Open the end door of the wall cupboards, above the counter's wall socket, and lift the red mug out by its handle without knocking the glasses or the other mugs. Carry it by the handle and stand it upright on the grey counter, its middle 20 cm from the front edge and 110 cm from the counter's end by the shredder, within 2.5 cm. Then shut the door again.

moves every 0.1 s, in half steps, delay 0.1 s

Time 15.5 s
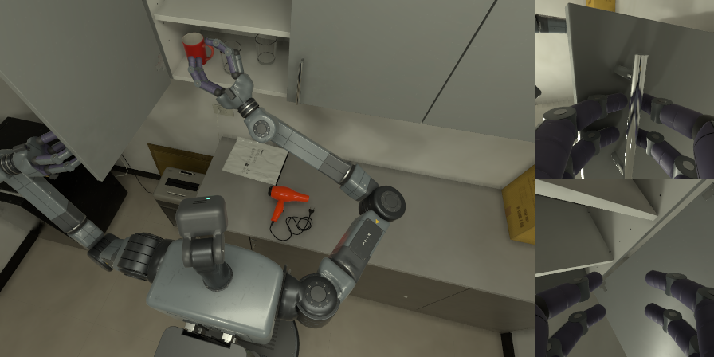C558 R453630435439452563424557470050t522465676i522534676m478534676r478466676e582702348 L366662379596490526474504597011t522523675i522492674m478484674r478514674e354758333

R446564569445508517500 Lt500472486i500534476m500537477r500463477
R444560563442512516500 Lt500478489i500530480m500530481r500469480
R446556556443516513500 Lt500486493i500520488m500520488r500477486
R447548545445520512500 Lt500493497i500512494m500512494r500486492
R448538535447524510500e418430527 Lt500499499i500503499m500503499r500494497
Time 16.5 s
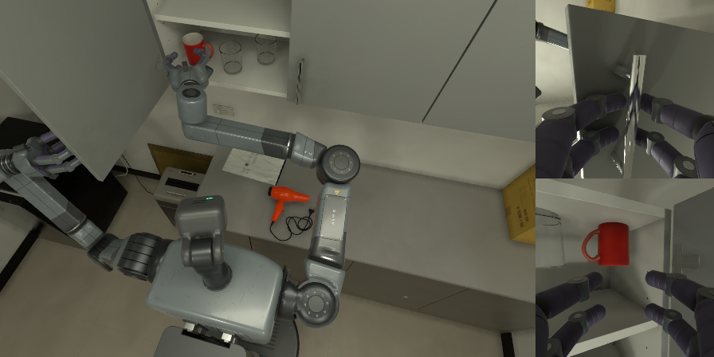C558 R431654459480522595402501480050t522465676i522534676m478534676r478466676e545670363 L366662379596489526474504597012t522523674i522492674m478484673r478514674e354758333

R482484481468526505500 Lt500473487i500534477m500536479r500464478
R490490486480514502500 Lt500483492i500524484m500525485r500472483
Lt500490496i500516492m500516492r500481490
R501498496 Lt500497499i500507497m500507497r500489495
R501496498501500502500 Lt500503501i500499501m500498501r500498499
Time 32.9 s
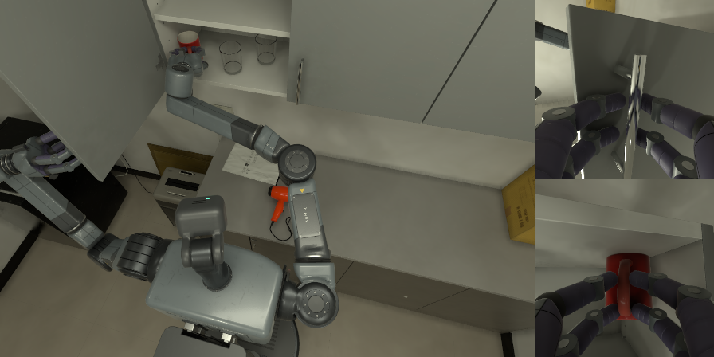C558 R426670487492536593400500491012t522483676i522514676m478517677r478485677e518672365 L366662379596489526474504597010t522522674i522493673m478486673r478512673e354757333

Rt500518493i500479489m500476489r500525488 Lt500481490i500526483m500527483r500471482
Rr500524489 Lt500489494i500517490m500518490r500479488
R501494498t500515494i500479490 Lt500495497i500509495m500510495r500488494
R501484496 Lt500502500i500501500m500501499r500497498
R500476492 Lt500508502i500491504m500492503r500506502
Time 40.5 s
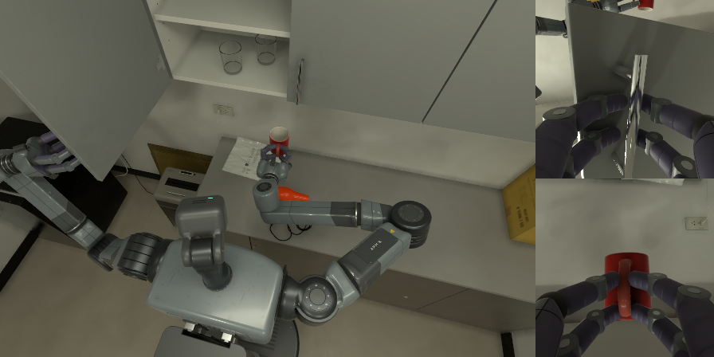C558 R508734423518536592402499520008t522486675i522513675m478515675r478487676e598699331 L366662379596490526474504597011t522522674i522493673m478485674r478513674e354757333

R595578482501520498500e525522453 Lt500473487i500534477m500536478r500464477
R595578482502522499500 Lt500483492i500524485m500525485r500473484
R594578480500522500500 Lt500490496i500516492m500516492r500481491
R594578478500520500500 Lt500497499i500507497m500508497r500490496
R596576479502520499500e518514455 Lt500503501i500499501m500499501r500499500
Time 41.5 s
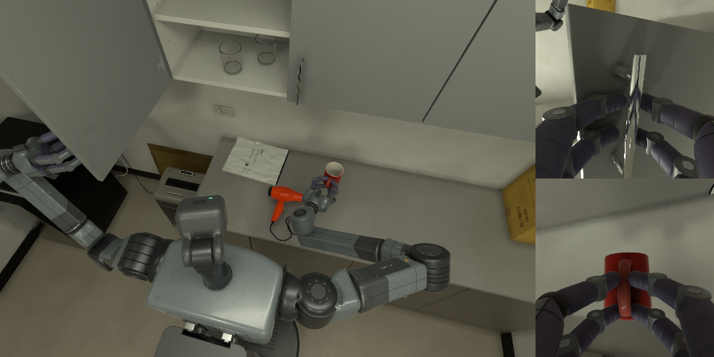C558 R563778412550536578416500554008t522486675i522513675m478515675r478487676e610710304 L366662379596490526474504597011t522523674i522492674m478485674r478513674e354757333

R599572474501516498500e507508469 Lt500477489i500531479m500531481r500469480
R598570472500514500500e506504471 Lt500486493i500520488m500521488r500477486
R598568470500512500500e506502471 Lt500493497i500512495m500512494r500486493
R600566470500512500500e504514463 Lt500499499i500503499m500504498r500494497
R601568469500512500500e502520464 Lt500506502i500494503m500495502r500503501
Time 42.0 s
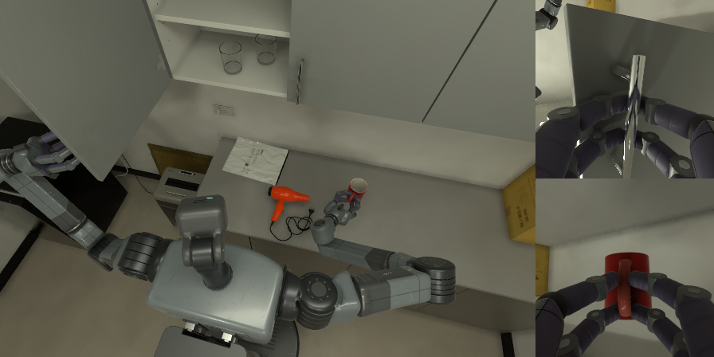C558 R591798404561536571424500565008t522486675i522513675m478515675r478487676e611712296 L366662379596490526474504597000t522514671i522501669m478493670r478506671e354757333

R601568469500510500500e501518468 Lt500509503i500489505m500490504r500509503
R601566469502508499500 Lr500508503
R599566468502506499500 Lt500493497i500507496m500509496r500490496
R598566466500506500500 Lt500478491i500526484m500529485r500471485
R600566465500506500500 Lt500473487i500534477m500536479r500464478
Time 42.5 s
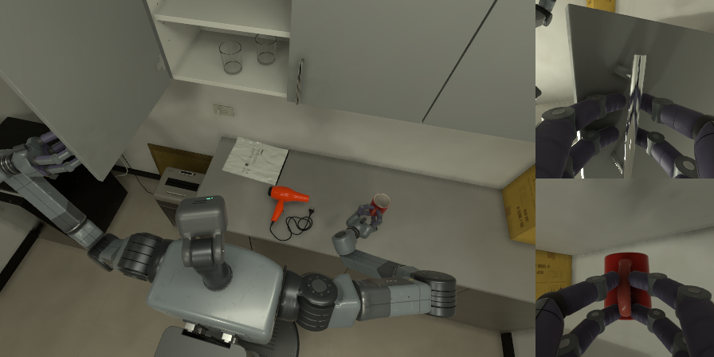C558 R619818396567536565431499572008t522486675i522513675m478515675r478487676e611717289 L366662379596490526474504597009t522521674i522493673m478486673r478512673e354757333

R598568466500506500500e495514510 Lt500483492i500524485m500525485r500473483
R591568468 Lt500490495i500516491m500516491r500481489
R582566473500504500500 Lt500497498i500507497m500508496r500490495
R560564478i501481491m501476489 Lt500503501i500499501m500499501r500499500
R535556485e485540513 Lt500509503i500490505m500490504r500508503
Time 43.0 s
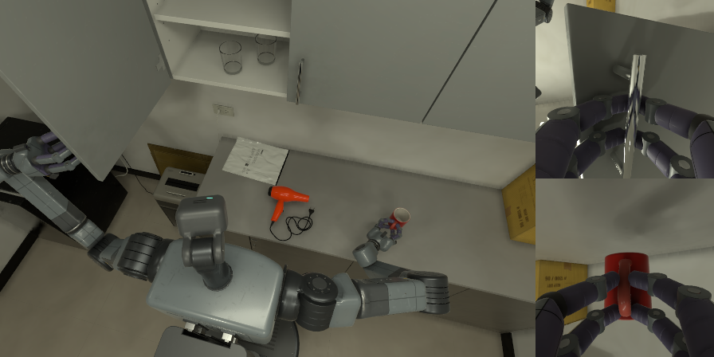C558 R646837387570536562434499575008t522486675i522513675m478515675r478487676e609723292 L366662379596490526474504597000t522514671i522501669m478493670r478507671e354757333

R514546492 Lt500509503i500489505m500490504r500509503
R501536496i501480491m501476489r501523489 Lt500501500i500496501m500499500r500499500
R498526501 Lt500484494i500518490m500520490r500479490
R498522501 Lt500472487i500533478m500536479r500464478
R498516501 Lt500477489i500531479m500531481r500469480
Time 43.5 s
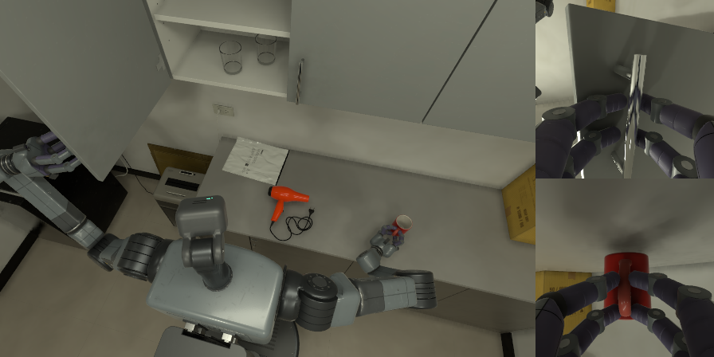C558 R651850385570536561434500575008t522486675i522514675m478515675r478487676e605731295 L366662379596490526474504597001t522517672i522497671m478490671r478508672e354757333

R499514498 Lt500486494i500520488m500521489r500477487
R499510498 Lt500493497i500512494m500512494r500486492
R498508499 Lt500500499i500503499m500504498r500494497
Lt500506502i500495503m500495502r500503501
Lt500509503i500489505m500489504r500508503
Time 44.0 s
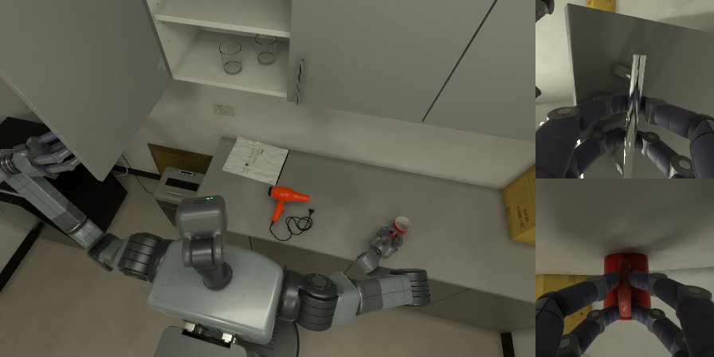C558 R651854385570536561434499575008t522486675i522514675m478514675r478487676e604735297 L366662379596490526474504597000t522515672i522500670m478493670r478507671e354757333

Lr500508503
Lt500493497i500507496m500509496r500490496
Lt500478491i500527484m500529485r500471485
Lt500473487i500534477m500537479r500464478
Lt500482491i500526483m500526484r500471482
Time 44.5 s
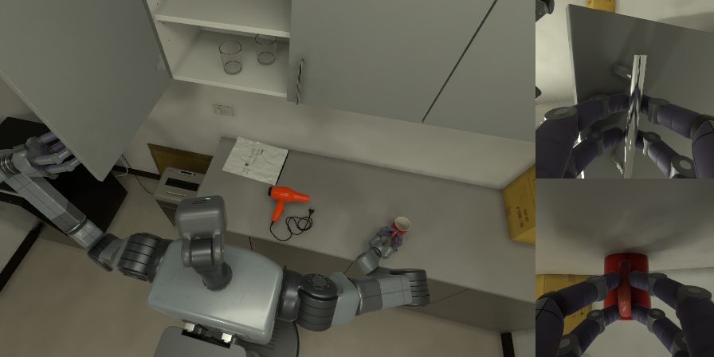C558 R650854385570536561434500575008t522486675i522514675m478514675r478487676e603735297 L366662379596490526474504597000t522514671i522500670m478493670r478507671e354757333

Lt500489494i500517489m500518490r500480488
Lt500496498i500509496m500509496r500488494
R500500500t500510496i501485494m501483493r501517493 Lt500502500i500501500m500501500r500497498
Rt500503499i500496498m500495498r500505498 Lt500508502i500491504m500491503r500506502
Rt500499500i500501500m500501500r500499500 Lt500509503i500489505m500489504r500508503
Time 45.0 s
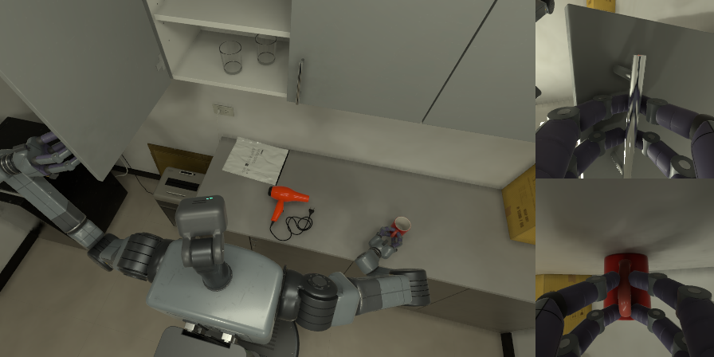C558 R650854385570536561434500575008t522486675i522514676m478515675r478487676e603735297 L366662379596490526474504597000t522516672i522500670m478492671r478508672e354757333

Rt500498500i500502500m500502500r500498500 Lt500506502i500491504
Rt500497500i500503500m500503500r500497500 Lt500490497i500511494m500512495r500487494
Rt500496500i500504500m500504500r500495500 Lt500476490i500529482m500531483r500469482
Rt500492500i500508500m500508500r500491500 Lt500473487i500533477m500537478r500464477
Rm500506500 Lt500484492i500523485m500524486r500474484
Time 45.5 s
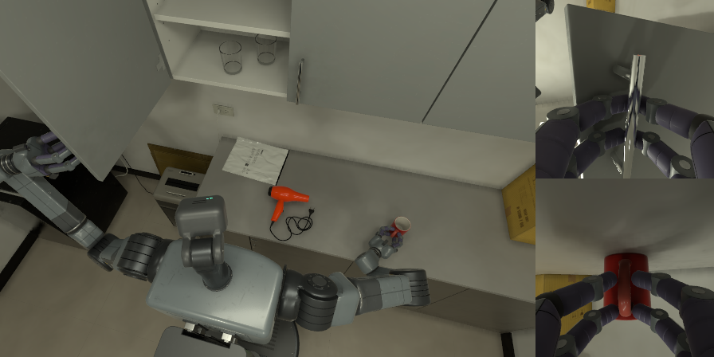C558 R650854385570536561434500575018t522481675i522518676m478519676r478482676e603735297 L366662379596490526474504597000t522514671i522501669m478493669r478507670e354757333

Lt500491496i500515492m500515492r500482491
Lt500497499i500507497m500507497r500491496
R499500498 Lt500503501i500498502m500498501r500499500
R491498490 Lt500510503i500489505m500489504r500509503
R477492480 Lm500490504r500508503
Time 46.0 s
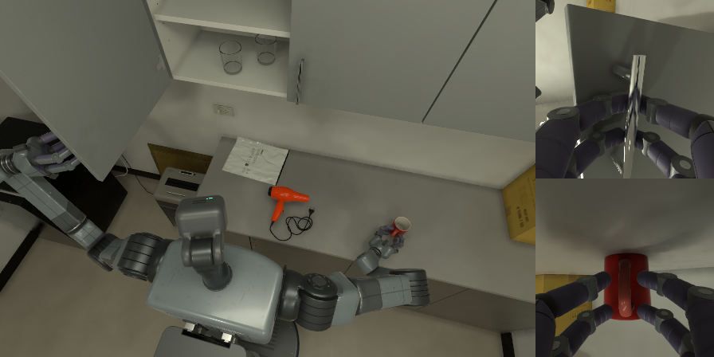C558 R650854385570536561434500575029t522476675i522524676m478524676r478476676e603735297 L366662379596490526474504597000t522517672i522499670m478491671r478508671e354757333

R468486470 Lt500499500i500499500m500501500r500498499
R460480466 Lt500483493i500520488m500522489r500477489
R457470463 Lt500472487i500535477m500537478r500463478
R457462463 Li500530481m500530482
R460462464e515468473 Lt500487494i500519489m500520489r500478487
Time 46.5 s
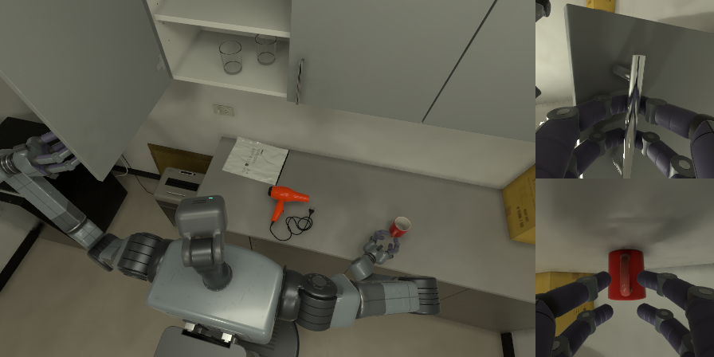C558 R640848376570536561434500576029t522476675i522524676m478524676r478476676e607730291 L366662380596490526474504597000t522514671i522501669m478493669r478506671e354757333

R462464465 Lt500493497i500511495m500511495r500487493
R469470474 Lt500499500i500502500m500503500r500495498
R478480482 Lt500506502i500493504m500494503r500504502
R489490491 Lt500509503i500489505m500489504r500508504
R497498497 Lt500507502r500507503
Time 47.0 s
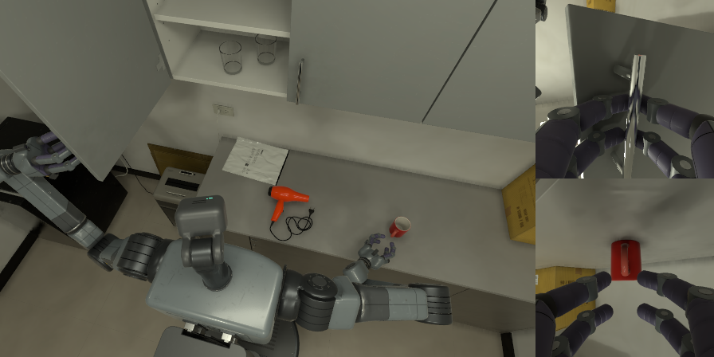C558 R632841369570536561434500575029t522476675i522524676m478524676r478476676e610723284 L366662379596490526474504597001t522518673i522498671m478490672r478509672e354757333

Lt500491497i500509494m500511495r500488494
Lt500477489i500528482m500531483r500469482
Lt500473487i500533477m500536478r500464477
Lt500484492i500523486m500524486r500474484
R500500500 Lt500491496i500515492m500516492r500482490
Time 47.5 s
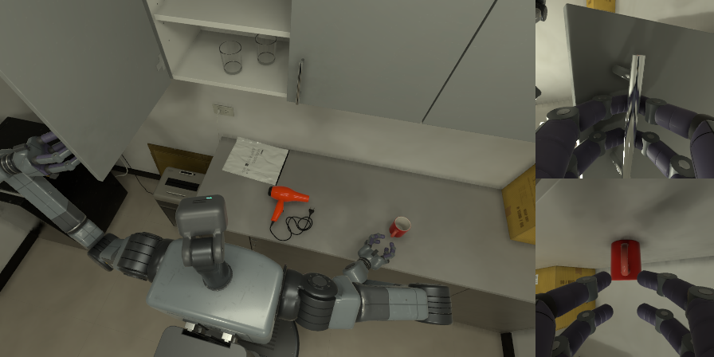C558 R632841369570536561434500575029t522476675i522524676m478524676r478476676e610723284 L366662379596490526474504597000t522513671i522501668m478493670r478506671e354757333

Lt500497499i500506498m500507497r500491496
Lt500504501i500498502m500498501r500499500
Lt500510503i500489505m500489504r500509503
hold
Lt500499500i500498500m500502500r500498499
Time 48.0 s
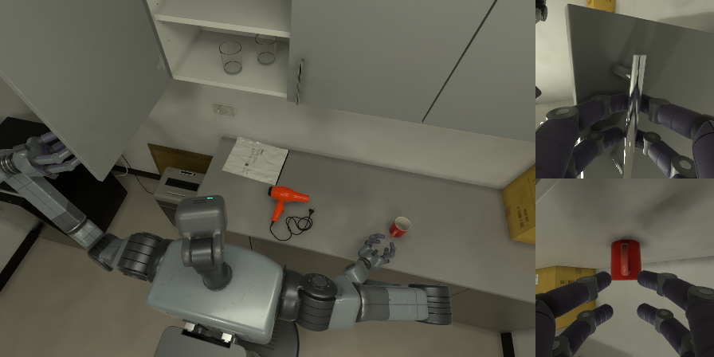C558 R632841369570536561434500575029t522476675i522524676m478524676r478476676e610723284 L366662379596490526474504597006t522521674i522495672m478487672r478511673e354757333

Lt500483493i500520489m500523489r500477489
Lt500472487i500534477m500537478r500463478
Li500530480m500530481
Lt500487494i500519489m500520489r500478487
Lt500494497i500511495m500511494r500486493
